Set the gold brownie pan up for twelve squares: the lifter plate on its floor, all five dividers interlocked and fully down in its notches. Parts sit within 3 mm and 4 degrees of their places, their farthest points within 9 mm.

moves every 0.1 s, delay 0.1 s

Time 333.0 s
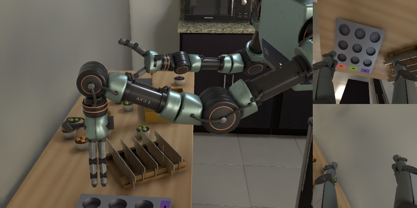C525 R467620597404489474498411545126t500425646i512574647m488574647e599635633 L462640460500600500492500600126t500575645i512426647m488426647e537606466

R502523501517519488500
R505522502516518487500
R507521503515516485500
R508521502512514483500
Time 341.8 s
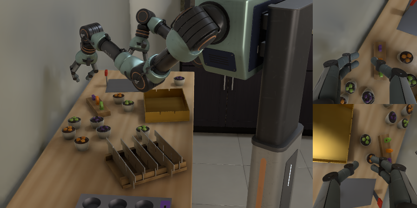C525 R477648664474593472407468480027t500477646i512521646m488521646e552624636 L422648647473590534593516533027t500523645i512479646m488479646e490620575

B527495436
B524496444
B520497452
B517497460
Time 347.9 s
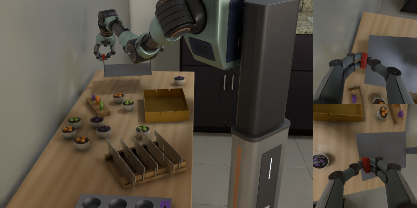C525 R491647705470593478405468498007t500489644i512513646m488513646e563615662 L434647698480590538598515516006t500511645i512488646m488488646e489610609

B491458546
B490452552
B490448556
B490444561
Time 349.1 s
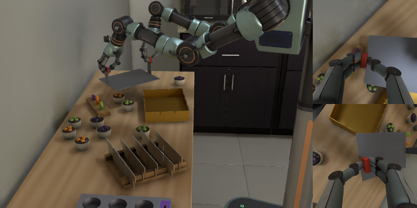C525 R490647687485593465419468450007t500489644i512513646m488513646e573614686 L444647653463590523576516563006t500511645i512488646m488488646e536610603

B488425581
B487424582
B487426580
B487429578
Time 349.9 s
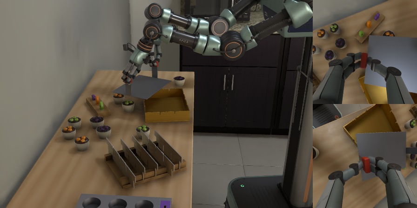C525 R497647673504593462453468418007t500489644i512513646m488513646e570614712 L473647620457590502537516592006t500511645i512488646m488488646e579610621

B489441564
B489445561
B490450556
B491455549
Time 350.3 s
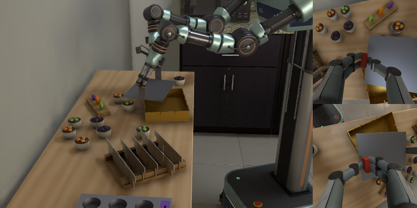C525 R501647668510593464469468410007t500489644i512513646m488513646e566614720 L487647612457590494519516597006t500511645i512488646m488488646e591610632

B492460543
B493465538
B494471531
B494476526
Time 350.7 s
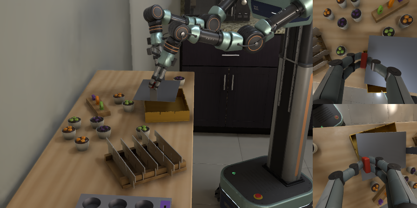C525 R504647666515593465480468407007t500489644i512513646m488513646e562614725 L497647609458590489507516599006t500511645i512488646m488488646e597610640

B495482520
B497489513
B499495506
Lt500472484m500524487
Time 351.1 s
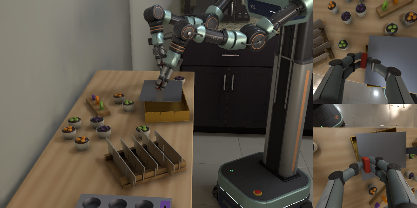C525 R506647665517592466485468406007t500489644i512513646m488513646e561614727 L502647608459590486502516599006t500511645i512488646m488488646e599610644

hold
hold
hold
hold
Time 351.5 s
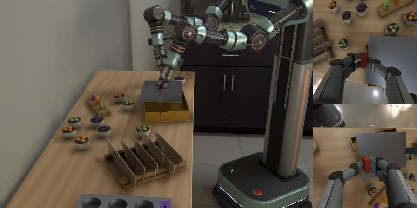C525 R506647664517593466485468406007t500489644i512513646m488513646e561614727 L502647607459590487502515599006t500511645i512488646m488488646e599610644

hold
hold
hold
hold
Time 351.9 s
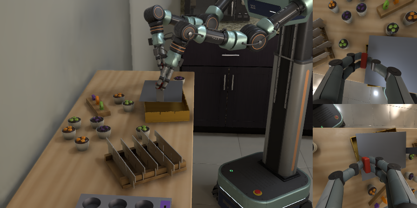C525 R506647665517593466485468406007t500489644i512513646m488513646e561614727 L502647607459590487502516599006t500511645i512488646m488488646e599610644

hold
R503498499500496500500 L512498499500496500500
R505499498500492500500 L522498498500492500500
R505502497498490499500 L527500497499489499500
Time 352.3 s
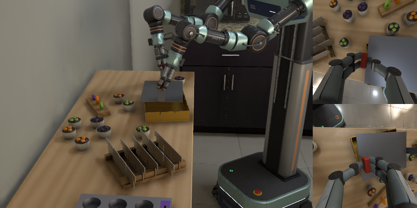C525 R506647664519593467490469406007t500489644i512513646m488513646e560613726 L506647606459590484497515599006t500511645i512488646m488488646e602614645

R504506497497490497500 L524500498497489497500
R500511501495493494500t500526485 L513501502494493493500
R497514504493498492500 L500501505493498491500
R497511505495500493500 L496500505495500493500
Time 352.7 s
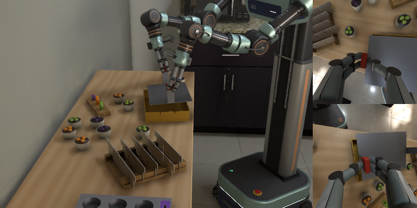C525 R507652663529589464497463407007t500489644i512513646m488513646e556611728 L511648606469592475488523597006t500511645i512488646m488488646e602615649

hold
R502498501499500500500
hold
hold
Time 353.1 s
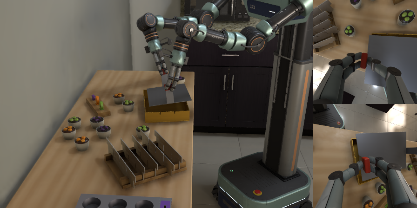C525 R506653664531587462496461408007t500489644i512513646m488513646e555610729 L511648607471592473489525596006t500511645i512488646m488488646e601614649

R499504502500501500500 L497504501500501500500
R496510502500502499500 L493511501
R495512503 L493513502
R496510504 L496510503
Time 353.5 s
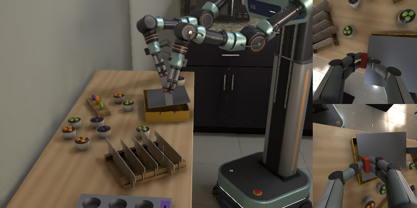C525 R505657664531587462494462408007t500489644i512513646m488513646e554609729 L508652607471592474490524596006t500511645i512488646m488488646e600613649

R497505506 L497505505
R497500507500500501500 L497502506
R500498504502500505500 L501505503502500504500
R504498499505500508500 L506511498505500507500
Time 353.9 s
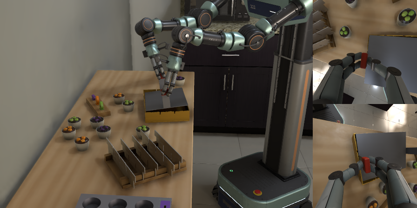C525 R503659666529588463495462407007t500489644i512513646m488513646e554609730 L507655609469592475490523597006t500511645i512488646m488488646e600613649

R507501496506500508500 L509516495506500508500
R505505496505500506500 L507517495505500507500
R503513498502500503500 L504519497
R501518500 L501522499
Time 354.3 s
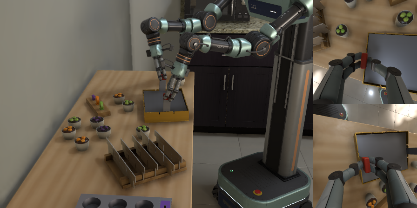C525 R505662664521593469499469405007t500489644i512513646m488513646e558612727 L509662607461590481488515598006t500511645i512488646m488488646e606619647

R502518501 L501519500
R502514502 L503514501
R503506501 L504507501
hold
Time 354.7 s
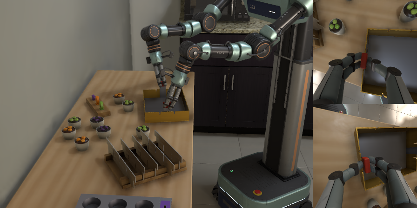C525 R505669664521593469498468405007t500489644i512513646m488513646e559613728 L509668607461590481488516598006t500511645i512488646m488488646e607620647

R502499501
hold
R501500501t500520490i500480490m500480491 Lt500479490i500518492m500519491
Rt500507497i500493497m500493497 L501499500t500492497i500507497m500507497
R502499501t500499500i500501500m500501500 Lt500501500i500499500m500499500
R502499501t500498500i500502500m500502500 L501498500t500502500i500498500m500498500
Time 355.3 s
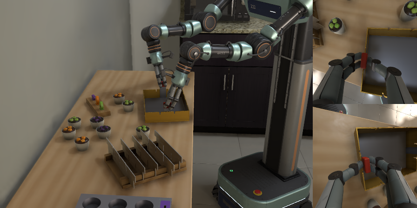C525 R505668664521593469498468405009t500488645i512514646m488514646e558613728 L509668607461590481488516598009t500513645i512487646m488487646e606620647

R501497501t500497500i500503500m500502500 L501497500t500503500i500497500m500497500
R501491501m500502500 L501491501i500497500m500497500
R501482501t500498500 L501483501t500502500i500498500m500498500
R502473500 L501473501
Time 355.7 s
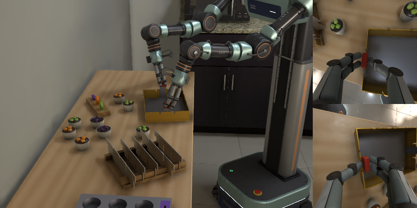C525 R505665664521593469498468405015t500485645i512517646m488517647e559613728 L509665607461590481488516598015t500516645i512484646m488484646e606620648

R502468500t500498500 L501467501t500502500m500499500
R502472501t500497501 L501471501t500502500i500499500
R501480501 L501480500t500502500m500499500
R501489501i500501500 L501490500
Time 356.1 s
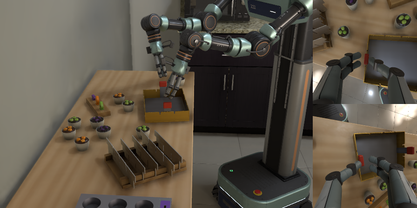C525 R505655664521593469498468405017t500483645i512517646m488517647e559612727 L509655607461590481488516598017t500518645i512483646m488483646e605619647

Rt500499500 Lm500499500
Rt500499500
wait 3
B500502498
B499506493
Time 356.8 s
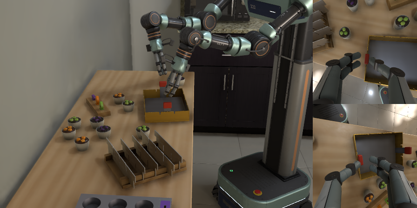C525 R505654664521592469498468405019t500481646i512518647m488517647e558611727 L509654607461590481488516598019t500519645i512483646m488482646e605618647

B497513486
B495521479
B494528471
B493535464
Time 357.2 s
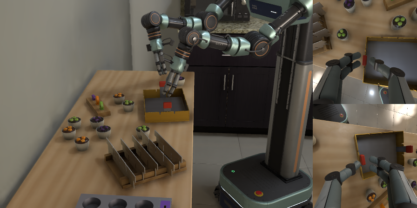C525 R505654667520592468495468405019t500481646i512518647m488517647e561612726 L508654609461590482492516598019t500519645i512483646m488482646e605618645

B493541456
B492547451
B491552446
B490557440
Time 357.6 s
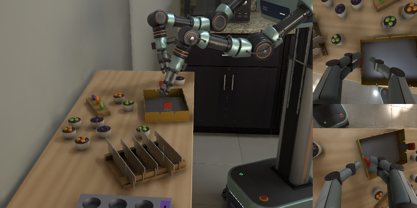C525 R511654672516592465482468407019t500481646i512518647m488517647e576611723 L505654614458590488505516599019t500519645i512483646m488482646e606618636

B490562435
B490565432
B489569428
B489571425
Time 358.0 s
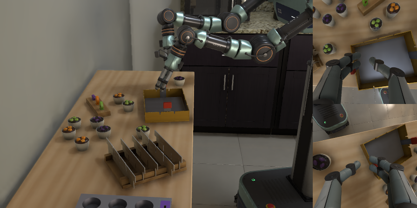C525 R517654677510592463466468411020t500481646i512518647m488517647e588611717 L502654621457590495522516596019t500519645i512483646m488482646e605618627

B489573422
B489574422
B489574422
L501499500 B489574422
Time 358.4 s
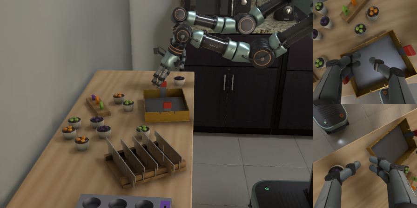C525 R529654683500592462445468423020t500481646i512518647m488517647e610611703 L500654633457590506545516588019t500519645i512483646m488482646e601618611

R501499499 B490572424
B489571425
B489569427
B489566431
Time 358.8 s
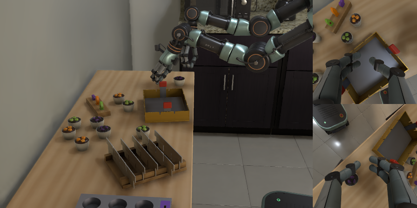C525 R538654686493592463431468435020t500481646i512518647m488517647e620611692 L500654642459590514561516577019t500519645i512483646m488482646e596618603

B490562435
B491557440
B492551446
B492545452
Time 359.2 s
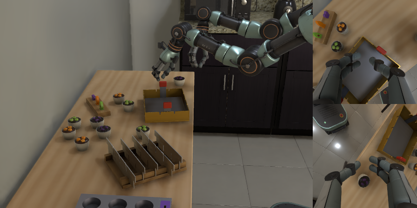C525 R549654686485592465419468451020t500481646i512518647m488517647e631611674 L503654652463590522576516563019t500519645i512483646m488482646e587618593

B493539458
B493533464
B495527472
B496519480
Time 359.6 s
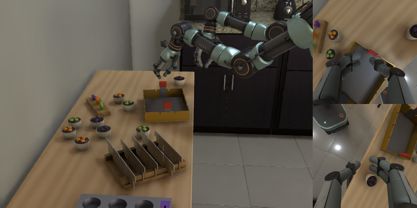C525 R555654686481593467414468461020t500481646i512518647m488517647e634611664 L505654657466590527583516553019t500519645i512483646m488482646e582618589

B497513486
hold
L502498501500500500500
hold
